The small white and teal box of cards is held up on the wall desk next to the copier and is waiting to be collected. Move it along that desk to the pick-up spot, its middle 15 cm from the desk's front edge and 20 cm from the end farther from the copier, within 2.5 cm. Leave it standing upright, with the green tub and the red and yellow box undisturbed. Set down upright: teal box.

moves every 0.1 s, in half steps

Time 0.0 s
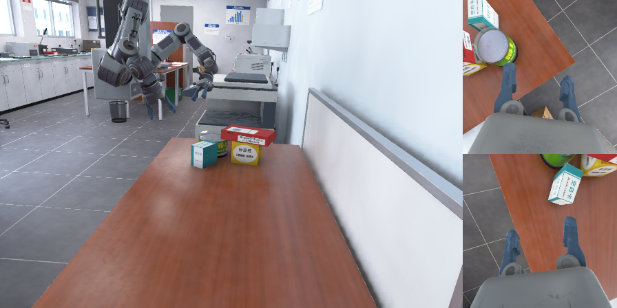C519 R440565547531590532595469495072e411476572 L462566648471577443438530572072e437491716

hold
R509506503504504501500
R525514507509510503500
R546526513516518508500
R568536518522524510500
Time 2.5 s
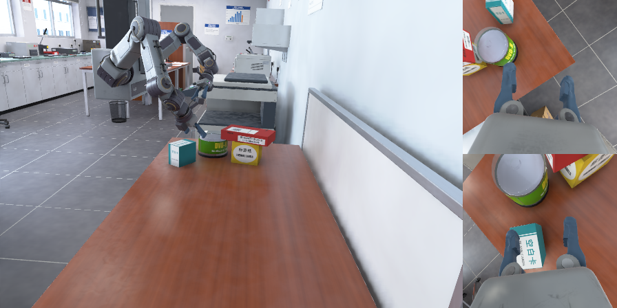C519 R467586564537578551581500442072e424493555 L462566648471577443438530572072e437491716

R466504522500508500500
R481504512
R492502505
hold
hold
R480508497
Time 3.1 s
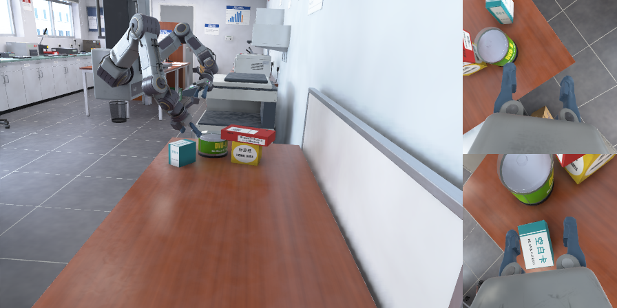C519 R464586566538578550579500439072e423491557 L462566648471577443438530572072e437491716

R462516494
R451530495
R458540499
R475546506
R494544511
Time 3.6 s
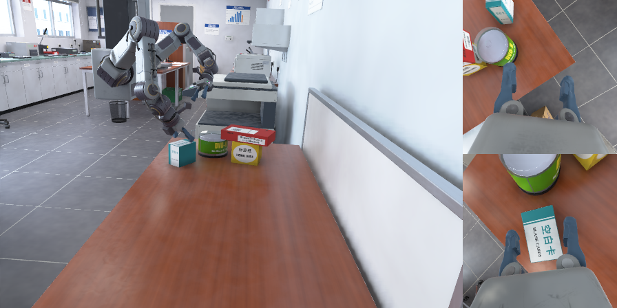C519 R456592565538578550579500439072e424494553 L462566648471577443438530572072e437491716

R502536511
R505526508499500502478
R502516505
R503508503
hold
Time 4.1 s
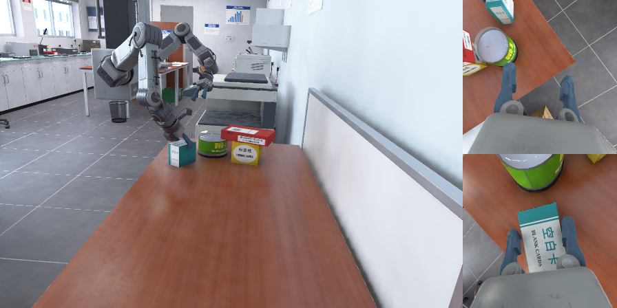C519 R457597567538578550579500439064e426498552 L462566648471577443438530572072e437491716

hold
hold
R499500502
R499488502
R501474496
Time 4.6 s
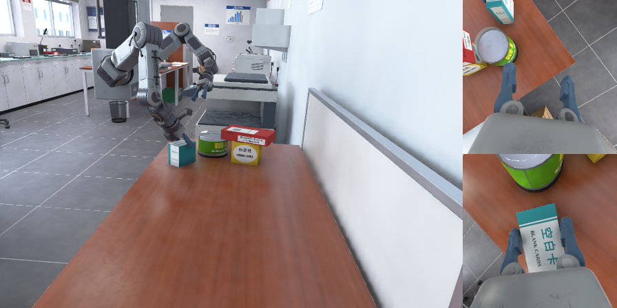C519 R457597567538578550579500439062e426498553 L462566648471577443438530572072e437491716

R506456477
R515448454
R518458440
R516472440
R511486457
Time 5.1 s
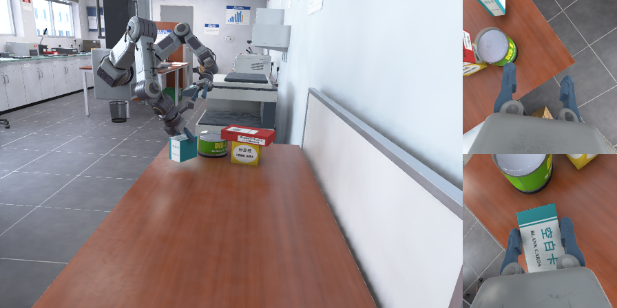C519 R459590559537578550580501439062e422494552 L462566648471577443438530572072e437491716

hold
hold
hold
hold
hold
B501498498
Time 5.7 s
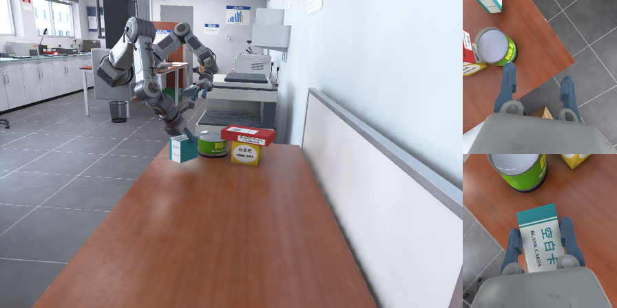C519 R460589556538578550579500439062e421495550 L462566648471577443438530572072e437491716

B506492494
B512483488
B518474481
B523465474
B527458469
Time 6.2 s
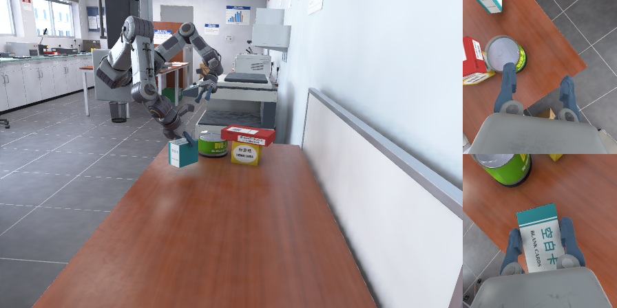C519 R462589541541578548576500435062e422495537 L469566633468577445442530576072e447491702

B531452464
B534447461
B536444459
B537443458
B537443458
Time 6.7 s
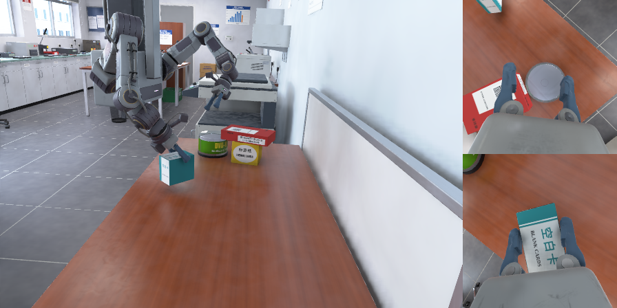C519 R461589500547578542566500425062e422495502 L481566589460577450454530583072e470491661

B536445459
B533448461
B530452464
B527458469
B523466475
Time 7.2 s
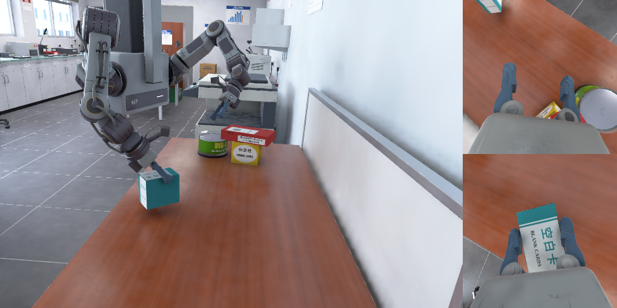C519 R455589460552578535555500416062e416495468 L487566546454577456466530589072e486491619

B518474481
B511486487
B504496493
hold
hold
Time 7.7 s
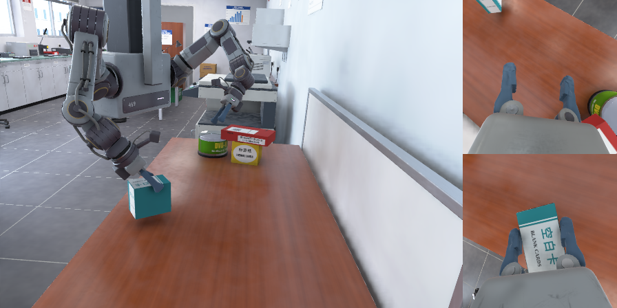C519 R452589450554578532551501414062e414495459 L488566535452577458470530590072e490491607

hold
hold
hold
hold
hold
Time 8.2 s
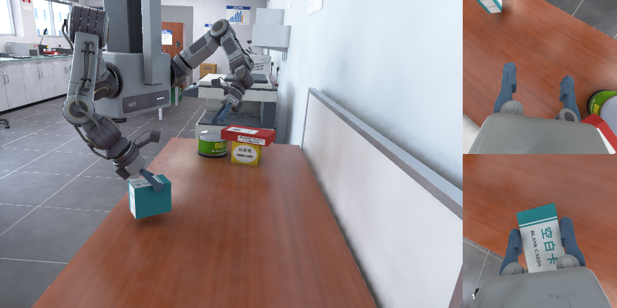C519 R452589450554578532551500414062e414495460 L488566535452577458469530590072e490491607

R499498482500510500500
R501498462500522500500
R502498438500534500500
R503498418498542500500
R503500402498546500500
